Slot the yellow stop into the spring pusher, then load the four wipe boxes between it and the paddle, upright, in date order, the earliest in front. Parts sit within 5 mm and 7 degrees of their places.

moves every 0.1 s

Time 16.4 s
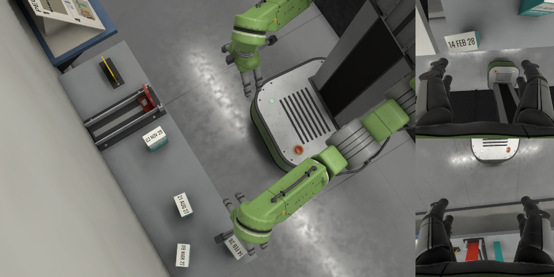C577 R521801372500600500544500410126t518426647i518574647m482574647r482426647e575755424 L521801262500600500456500590126t518574647i518426647m482426647r482574647e582754308

R501500501 L501499501
B503496502
B509486506
B517474510
B525464514
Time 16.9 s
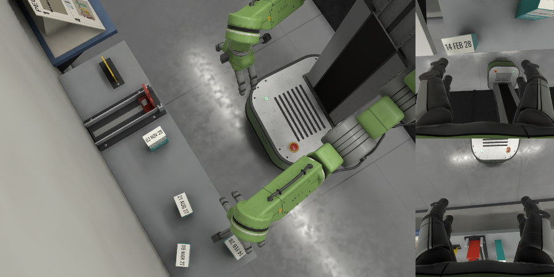C577 R515801374499600500546501411126t518426647i518574647m482574647r482426647e569755427 L517801264499600500454499589126t518574647i518426647m482426647r482574647e577754311

B530456518
R495501503 B532453519
B530456518
B526462516
B519472512
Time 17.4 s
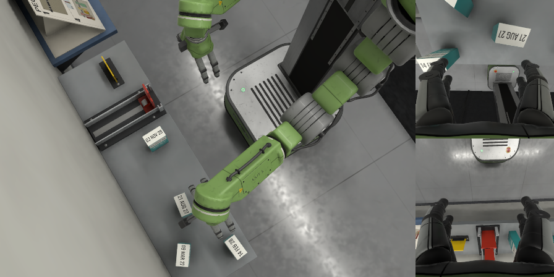C577 R488801382501600500552499414126t518426647i518574647m482574647r482426647e541755437 L498801273501600500448501586126t518574647i518426647m482426647r482574647e557754322

B511484507
hold
hold
hold
hold
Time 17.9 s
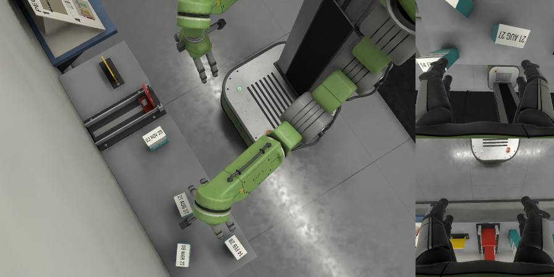C577 R488801381500600500552500415126t518426647i518574647m482574647r482426647e537755439 L499801272500600500448500585126t518574647i518426647m482426647r482574647e554754324

hold
hold
hold
hold
hold
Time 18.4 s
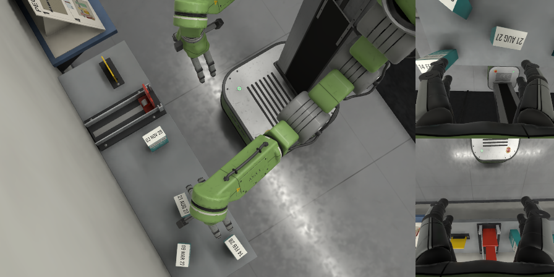C577 R487801382500600500552500415126t518426647i518574647m482574647r482426647e536755439 L498801273500600500448500585126t518574647i518426647m482426647r482574647e554754324

hold
R493500500500495500500t500505500i500495500m500495500r500505500 L500499498500507499500t500495500i500505500m500505500r500495500
R482501500500488500500t500510500i500490500m500490500r500510500 L498500496500516497500t500489500i500511500m500511500r500489500
R468503500500479500500t500511500i500489500m500489500r500511500 L497500493501527495500t500488500i500512500m500512500r500488500
R457504500500470500500t500510500i500489500m500489500r500511500 L496500490501537493500t500490500i500511500m500511500r500489500
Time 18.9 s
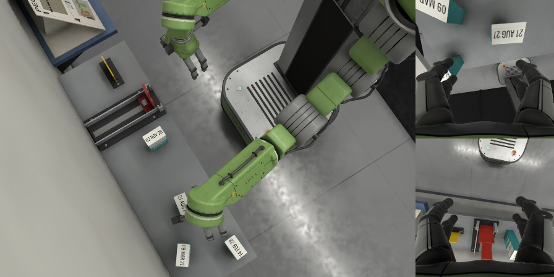C577 R477802381501600500571500430110t518437647i518563647m482563647r482437647e533754435 L497801270506600500477501597109t518562647i518438647m482438647r482562647e551752321

R449503500500465501500t500507500i500489500m500489500r500511500 L496499488500543492500t500493500i500511500m500511500r500489500
R445503500499462501500t500506500i500489500m500489500r500511500 L497499488499546491500t500495500i500511500m500511500r500489500
R444504500499461501500t500505500i500489500m500489500r500511500 L497499488498547491500t500495500i500511500m500511500r500489500
R444503500500461501500t500506500i500489500m500489500r500511500 L497499489496547492500t500494500i500510500m500510500r500490500
R444503500500461502500t500507500i500489500m500489500r500511500 L497499489495547493500t500493500i500504500m500504500r500496500
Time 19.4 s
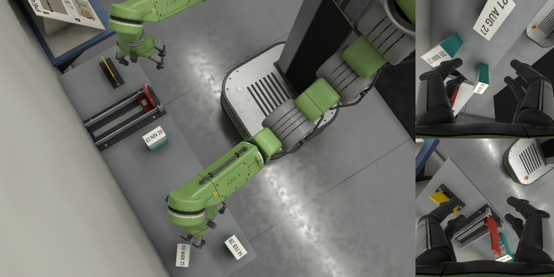C577 R446805381501600501600499495084t518447647i518547647m482547647r482453647e513749423 L495801262517598485560502580084t518553647i518453647m482453647r482547647e544752319

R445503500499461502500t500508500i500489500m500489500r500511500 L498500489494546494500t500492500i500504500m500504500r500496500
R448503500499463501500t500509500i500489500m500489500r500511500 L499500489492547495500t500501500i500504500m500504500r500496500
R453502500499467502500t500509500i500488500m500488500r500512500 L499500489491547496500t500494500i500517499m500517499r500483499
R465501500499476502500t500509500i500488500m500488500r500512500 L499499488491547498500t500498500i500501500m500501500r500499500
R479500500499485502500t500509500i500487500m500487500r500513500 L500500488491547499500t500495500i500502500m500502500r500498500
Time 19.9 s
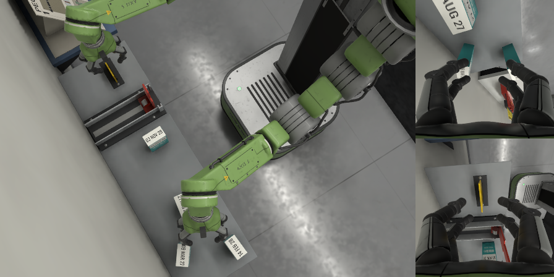C577 R422807380501600500586499551053t518461647i518530647m482530647r482470647e491741416 L493801255499593462600502503068t518546647i518462647m482462647r482538647e551762325

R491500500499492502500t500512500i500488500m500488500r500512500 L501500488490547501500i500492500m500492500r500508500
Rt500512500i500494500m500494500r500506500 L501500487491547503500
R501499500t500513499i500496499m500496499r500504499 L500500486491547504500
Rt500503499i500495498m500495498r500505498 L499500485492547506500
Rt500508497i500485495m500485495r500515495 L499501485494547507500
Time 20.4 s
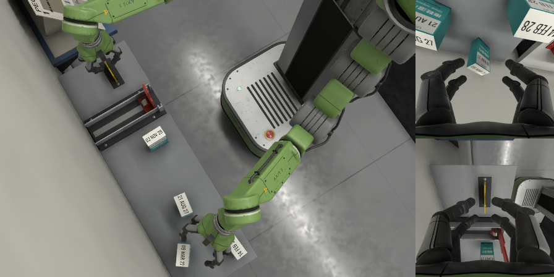C577 R420807380500600500584500555028t518475646i518519646m482519646r482481646e489740415 L492802247458585467564502423073t518544647i518456647m482456647r482544647e564770326

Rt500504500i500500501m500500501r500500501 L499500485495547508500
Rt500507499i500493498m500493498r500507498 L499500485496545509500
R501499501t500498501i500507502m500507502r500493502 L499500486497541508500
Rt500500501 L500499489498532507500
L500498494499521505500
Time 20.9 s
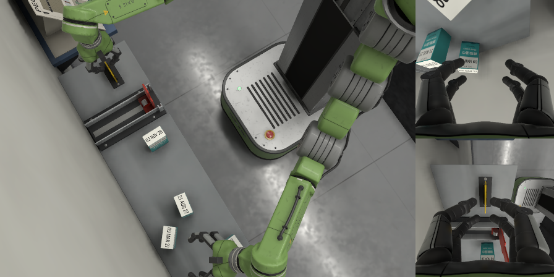C577 R420807380500600500584500555023t518479646i518518646m482518646r482482646e490741416 L490802240435576502497500400073t518544647i518456647m482456647r482544647e566763309

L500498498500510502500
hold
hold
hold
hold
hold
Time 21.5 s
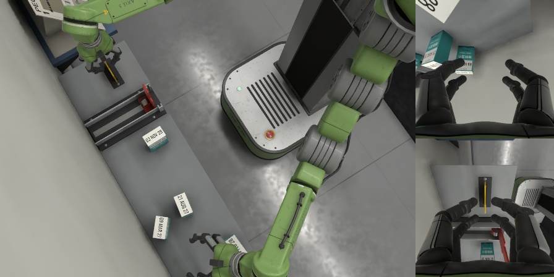C577 R420807380500600500584500555023t518480647i518519646m482519646r482481646e490741416 L490802240434575505492500400073t518544647i518456647m482456647r482544647e565760306

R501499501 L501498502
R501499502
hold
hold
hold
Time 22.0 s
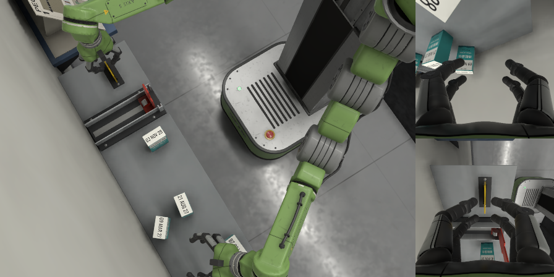C577 R420807380500600500584500555023t518480647i518519646m482519646r482481646e490741416 L490801240434575505492500400073t518544647i518456647m482456647r482544647e565760306

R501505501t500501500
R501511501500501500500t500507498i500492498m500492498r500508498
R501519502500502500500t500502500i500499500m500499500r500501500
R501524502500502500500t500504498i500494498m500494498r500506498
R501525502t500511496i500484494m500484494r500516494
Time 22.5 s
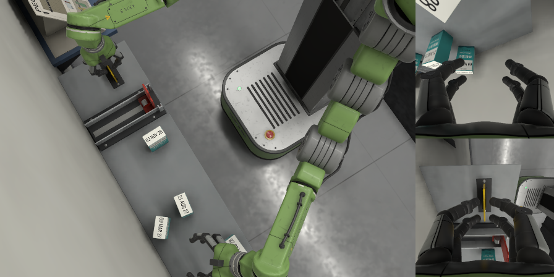C577 R420816381500600500585500553014t518485645i518515645m482515645r482485645e489744415 L490802240435575505492500400073t518544647i518456647m482456647r482544647e565760306

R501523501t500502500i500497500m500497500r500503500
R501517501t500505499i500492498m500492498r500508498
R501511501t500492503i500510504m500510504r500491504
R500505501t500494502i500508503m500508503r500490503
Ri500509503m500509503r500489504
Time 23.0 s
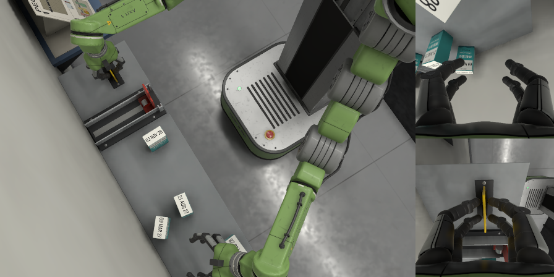C577 R420823380500600500585500553015t518484646i518515646m482515646r482484647e488747415 L490802240435575505492500400073t518544647i518456647m482456647r482544647e565760306

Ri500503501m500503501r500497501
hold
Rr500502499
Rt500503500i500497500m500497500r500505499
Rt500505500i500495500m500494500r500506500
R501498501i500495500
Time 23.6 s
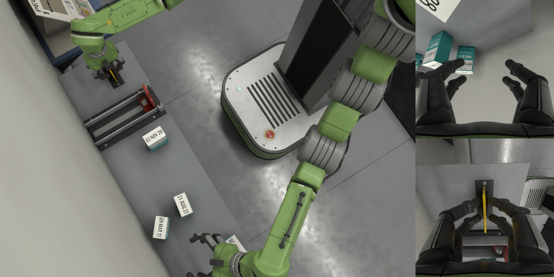C577 R420823380500600500585500553011t518487647i518514647m482514647r482486647e489747415 L490802240435575505492500400073t518544647i518456647m482456647r482544647e565760306

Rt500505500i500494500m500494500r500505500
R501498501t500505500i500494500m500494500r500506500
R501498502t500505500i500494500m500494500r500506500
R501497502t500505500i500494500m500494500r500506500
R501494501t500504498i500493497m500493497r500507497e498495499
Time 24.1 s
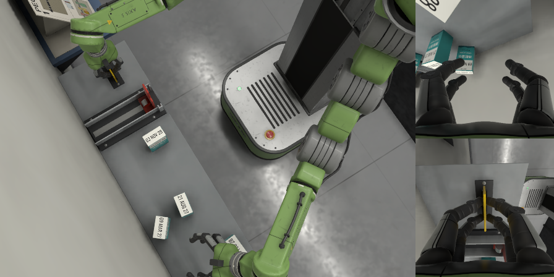C577 R420822381500600500585500553001t518492647i518509648m482508648r482491648e489747415 L490802240435575505492500400073t518544647i518456647m482456647r482544647e565760306

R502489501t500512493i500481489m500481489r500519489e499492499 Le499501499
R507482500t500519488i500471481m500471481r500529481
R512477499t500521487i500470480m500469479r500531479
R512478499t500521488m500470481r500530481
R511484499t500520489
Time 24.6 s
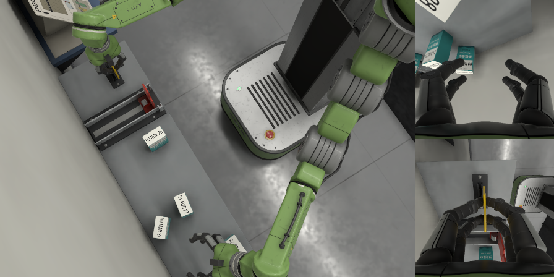C577 R425812380499600500585501553000t518493646i518507646m482507646r482493646e493744416 L490801240434575505492500400073t518544647i518456647m482456647r482544647e565761306

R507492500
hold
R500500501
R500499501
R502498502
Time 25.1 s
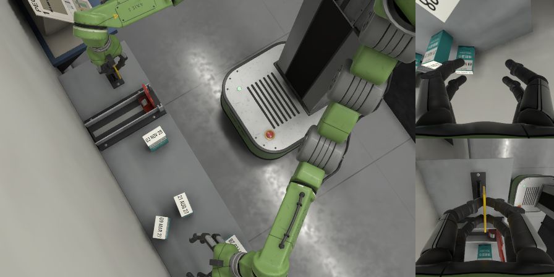C577 R426811380500600500585500553000t518493646i518507646m482507646r482493646e494743416 L490802240435575505492500400073t518544647i518456647m482456647r482544647e565761306

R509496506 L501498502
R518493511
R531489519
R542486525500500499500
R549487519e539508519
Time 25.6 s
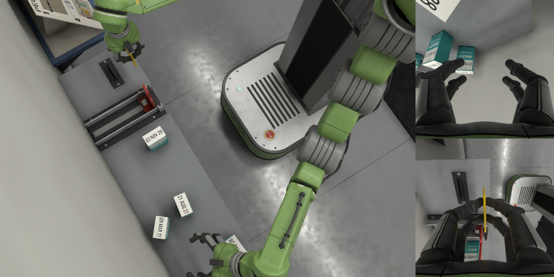C577 R441806388499600499585501553000t518493646i518507646m482507646r482493646e507745424 L490801240434575506492500400073t518544647i518456647m482456647r482544647e565761306

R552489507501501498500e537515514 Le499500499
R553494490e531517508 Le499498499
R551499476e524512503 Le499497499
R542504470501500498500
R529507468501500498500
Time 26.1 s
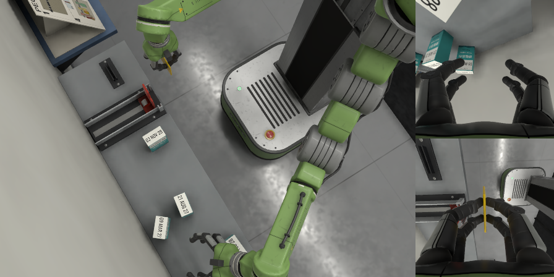C577 R466804378500600501586499552000t518493646i518507646m482507646r482493646e524752428 L490801240435575506492500400073t518544647i518456647m482456647r482544647e565761306

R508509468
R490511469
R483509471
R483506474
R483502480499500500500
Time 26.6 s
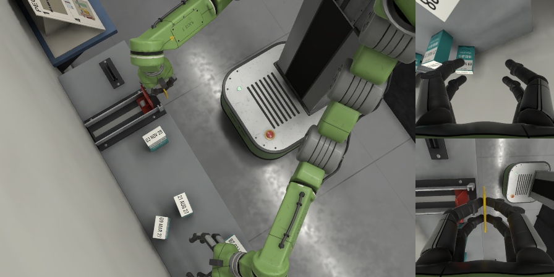C577 R461809362502600502586497552000t518493646i518507646m482507646r482493646e515753417 L490802240435575505492500400073t518544647i518456647m482456647r482544647e565761306

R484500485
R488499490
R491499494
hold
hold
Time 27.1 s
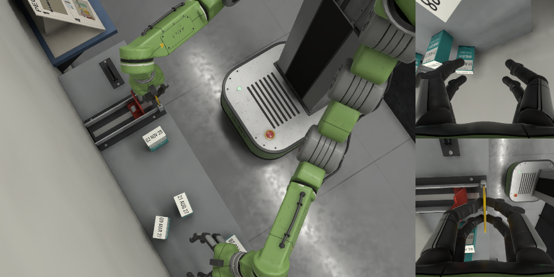C577 R456809358502600501586498552000t518493646i518507646m482507646r482493646e509752412 L490801240435575505492500400073t518544647i518456647m482456647r482544647e565761306

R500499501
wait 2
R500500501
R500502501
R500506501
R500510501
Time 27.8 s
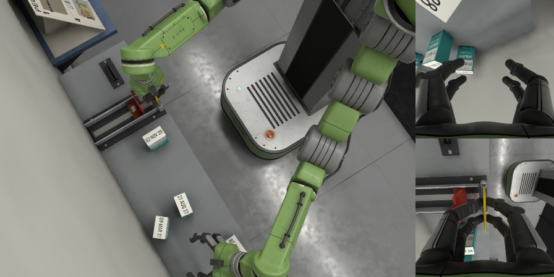C577 R456811358502600501586498552000t518493646i518507646m482507646r482493646e510752412 L490801240434575505492500400073t518544647i518456647m482456647r482544647e565761306

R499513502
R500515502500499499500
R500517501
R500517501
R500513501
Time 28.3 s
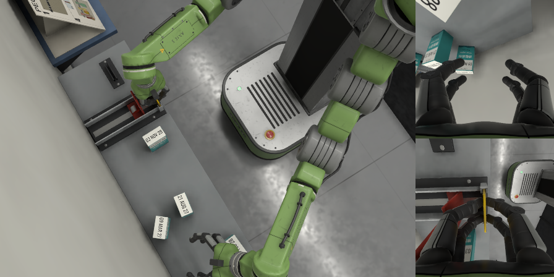C577 R456820358502600501585497552000t518493646i518507646m482507646r482493646e509756412 L490801240435575505492500400073t518544647i518456647m482456647r482544647e565761306

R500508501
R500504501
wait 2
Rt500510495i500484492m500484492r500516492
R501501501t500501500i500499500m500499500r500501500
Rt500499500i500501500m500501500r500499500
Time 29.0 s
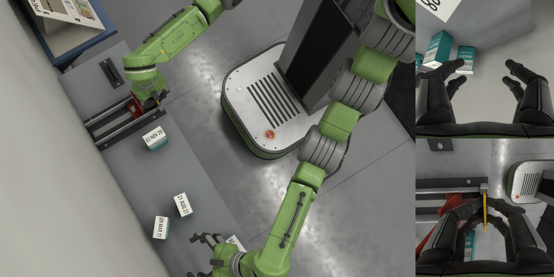C577 R456821358502600501585498552000t518492646i518508647m482508647r482492647e509756412 L490801240434575505492500400073t518544647i518456647m482456647r482544647e565761306

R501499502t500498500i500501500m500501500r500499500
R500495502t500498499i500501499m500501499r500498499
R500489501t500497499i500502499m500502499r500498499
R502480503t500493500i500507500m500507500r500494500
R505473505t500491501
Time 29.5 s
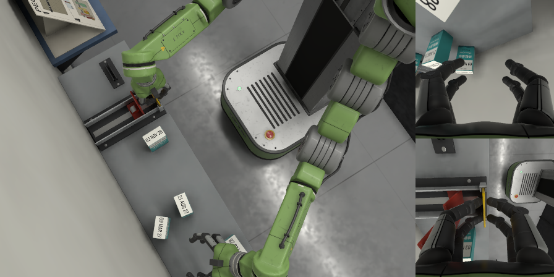C577 R456816359502600501585498552009t518487645i518513646m482513646r482487646e510755412 L490801240435575506492500400073t518544647i518456647m482456647r482544647e565761306

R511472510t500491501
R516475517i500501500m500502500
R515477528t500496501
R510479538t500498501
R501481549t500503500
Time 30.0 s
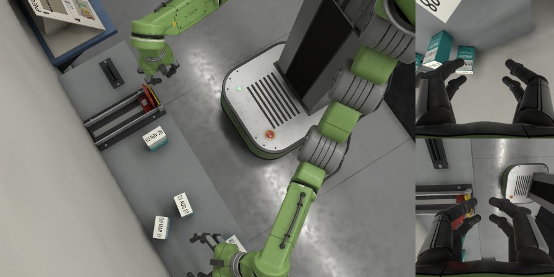C577 R462803373501600500585499552020t518480647i518515646m482516647r482485646e518752422 L490801240434575506492500400073t518544647i518456647m482456647r482544647e565761306

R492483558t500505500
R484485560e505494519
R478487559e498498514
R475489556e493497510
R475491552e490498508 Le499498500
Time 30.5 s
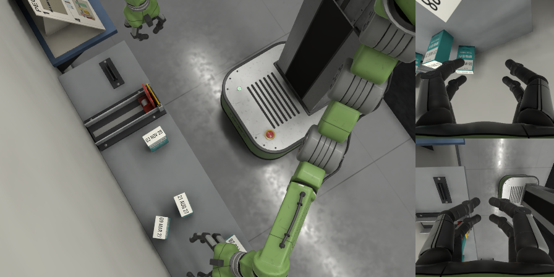C577 R452795403502600500585498552015t518485647i518515646m482516647r482485647e520750432 L490801240434575505492500400073t518544647i518456647m482456647r482544647e565761306

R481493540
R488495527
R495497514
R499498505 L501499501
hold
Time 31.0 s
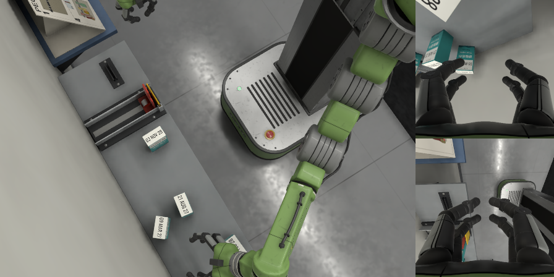C577 R447794413503600501585497552015t518485647i518515646m482516647r482485647e517749434 L490801240435575505492500400073t518544647i518456647m482456647r482544647e565761306

hold
Rt500497500i500503500m500502500r500497500 L500499509500498500500
Rt500492500i500508500m500508500r500492500 L500499518500495500500
Rt500486500i500514500m500513500r500487500 L500500531500490500500
Rt500483500i500517500m500517500r500483500 L499499543499485500500
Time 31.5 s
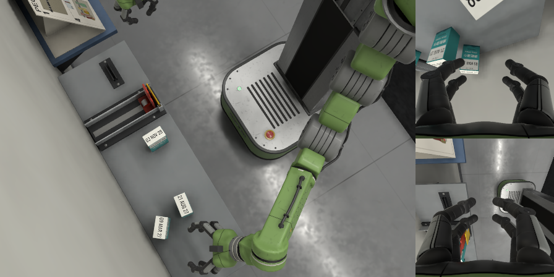C577 R447794413502600501585497552034t518474647i518525646m482525647r482476647e517749434 L490802250435576498504500400073t518544647i518456647m482456647r482544647e567767315

Rt500482500i500519500m500518500r500481500 L498499552500483500500
Rt500486500i500516500m500516500r500484500 L498499555500482501500
L498500552500482501500
Ri500505500 L498500546500484500500
L499500534500488500500
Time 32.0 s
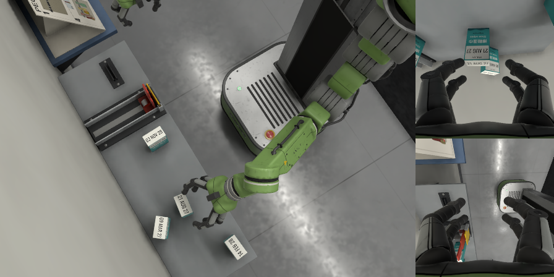C577 R447794413502600501585497552069t518458647i518543647m482543647r482458647e517749434 L489801276439576476535499406073t518544647i518456647m482456647r482544647e577777342

L500500522501493501500
L500500510501497501500
L501500503
hold
hold
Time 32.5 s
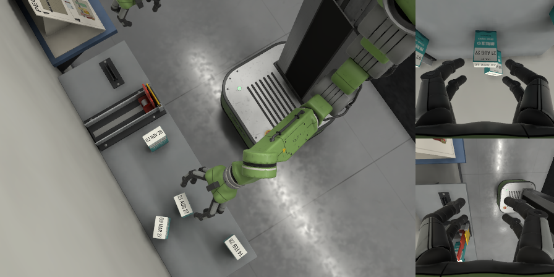C577 R447794413502600501585497552069t518457647i518543647m482543647r482457647e517749434 L489802280439575474540500408073t518544647i518456647m482456647r482544647e580778347

hold
hold
hold
L501500500
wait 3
L498503499
L495509498
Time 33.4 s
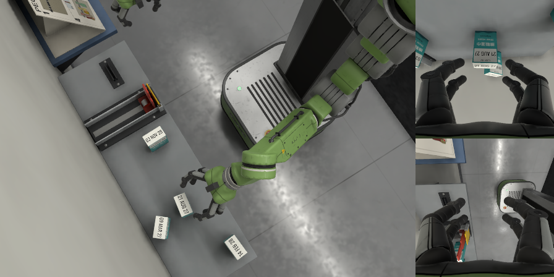C577 R447794413502600501585497552069t518457647i518543647m482543647r482457647e517749434 L488803279439575474540500408073t518544647i518456647m482456647r482544647e580778346

L490515496
L487520494
L487520494
L489517496
L493512497
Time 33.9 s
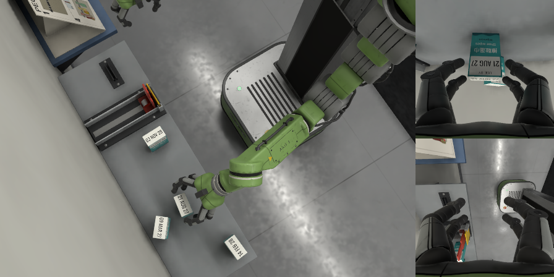C577 R447794413502600501585497552069t518457647i518543647m482543647r482457647e517749434 L481813276440575474539500408073t518544647i518456647m482456647r482544647e576778344

L497506499
L499502500
hold
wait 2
L501499500t500495500i500506500m500506500r500494500
L501498500t500489500i500511500m500511500r500489500
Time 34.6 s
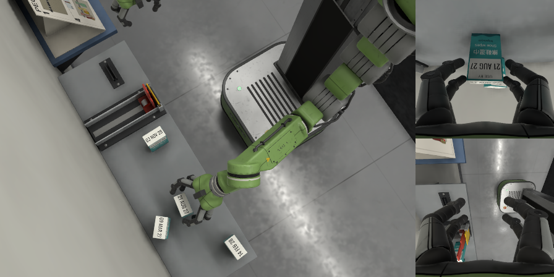C577 R447794413502600501585497552069t518457647i518543647m482543647r482457647e517749434 L480814276439575474540500408071t518543647i518456647m482456647r482544647e575778343

Lt500489500i500512500m500512500r500488500
L501498501t500494499i500509499m500509499r500491499
L501497501t500487497i500519496m500519496r500481496
L501496501t500478494i500531491m500531491r500469491
L500492502t500477493i500533489m500534489r500467489
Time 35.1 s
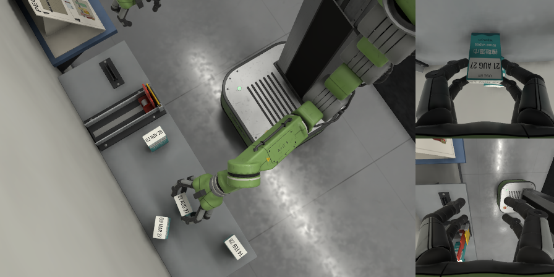C577 R447794413502600501585497552069t518457647i518543647m482543647r482457647e517749434 L480813276439575474540500408054t518535647i518465646m482465646r482535646e575778343

L500486504
L499474511i500532490m500532490r500469490
L497463519t500479495i500531491m500531491r500470491
L495456525t500480495i500530491m500530491
L495456528
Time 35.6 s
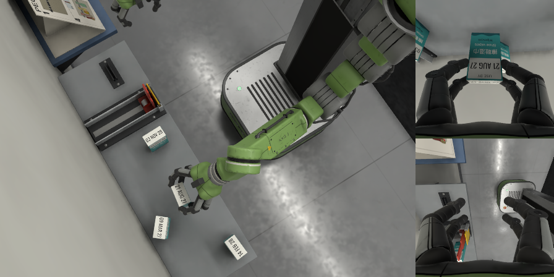C577 R447794413502600501585497552069t518457647i518543647m482543647r482457647e517749434 L479798283439575474540500408053t518534646i518466646m482465646r482534646e575777344

L496465523
L498477515t500481495i500529492r500471492
L499488507
hold
hold
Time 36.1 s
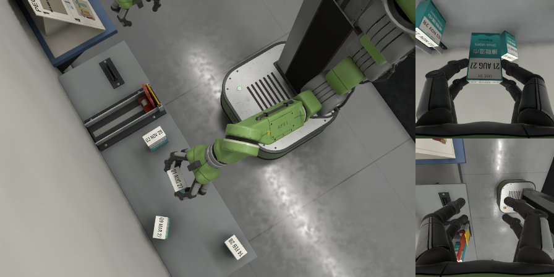C577 R447794413503600501585497552069t518457647i518543647m482543647r482457647e517749434 L477787290439575474540500408053t518534646i518466646m482465646r482534646e573775345

hold
L501509501
L501521501
L501534501
L502544501
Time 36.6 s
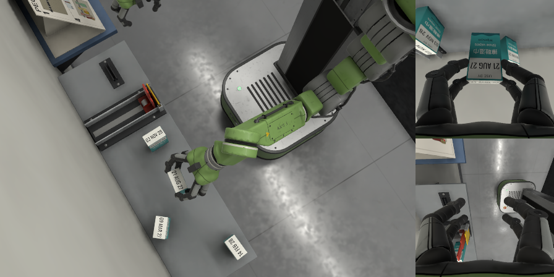C577 R447794413502600501585497552069t518457647i518543647m482543647r482457647e517749434 L477796290440575474540500408053t518534646i518466646m482465646r482534646e575777346

L502542500500500500500
L502533500
L502523501
L502515501
L501508501
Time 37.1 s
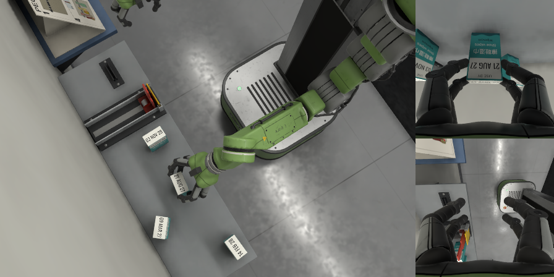C577 R447794413502600501585497552069t518457647i518543647m482543647r482457647e517749434 L478813290440575474540500408053t518534646i518466646m482465646r482534646e579779349

L501504500
L501501500
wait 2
Lt500490498i500515497m500515497r500485497
Lt500499500i500501500m500501500r500499500
Lt500501500i500499500m500499500r500501500
Lt500501500i500499500m500499500r500501500
Lt500502500i500499500m500499500r500501500
Lt500502500i500498500m500498500r500502500
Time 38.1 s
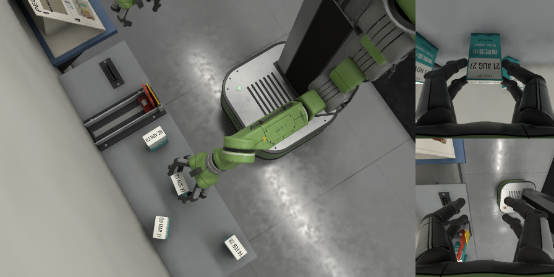C577 R447794413502600501585497552069t518457647i518543647m482543647r482457647e517749434 L478814290440575474540500408059t518537646i518462646m482462646r482537646e579779349

Lt500509500i500492500m500492500r500509500
L500500500t500507500i500492500m500492500
Li500494500m500494500r500506500
L501499501i500498500m500498500
hold
L501498501
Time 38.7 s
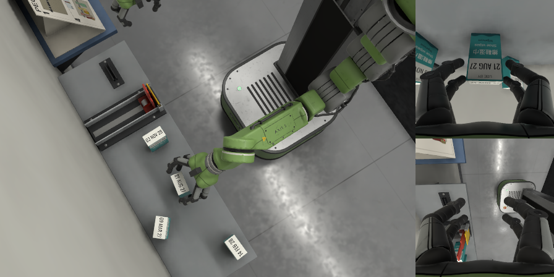C577 R447794413502600501585497552069t518457647i518543647m482543647r482457647e517749434 L478815290440575474540500408073t518545646i518455646m482455646r482545646e579779349

hold
L501498500
L502494500
L503489501
L505481502
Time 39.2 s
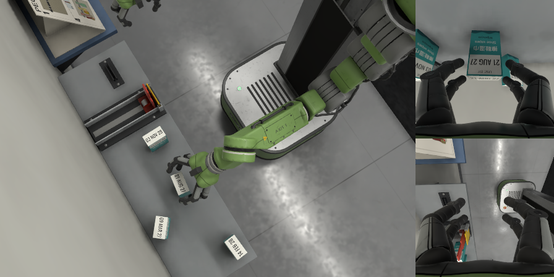C577 R447794413502600501585497552069t518457647i518543647m482543647r482457647e517749434 L478812291440575474540500408073t518545646i518455646m482455646r482545646e579779349

L508470504
L508465500500502500500
L506470491500504500500
L500481476500507500500
L493495461500511499500
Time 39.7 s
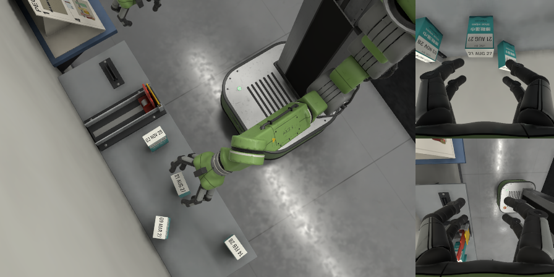C577 R447794413502600501585497552069t518457647i518543647m482543647r482457647e517749434 L480797287438575478534500406073t518545646i518455646m482455646r482545646e576776345

L490505450500514499500
L489509446500515500500
L491509454500513500500
L494505468500509500500
L498502483499505500500
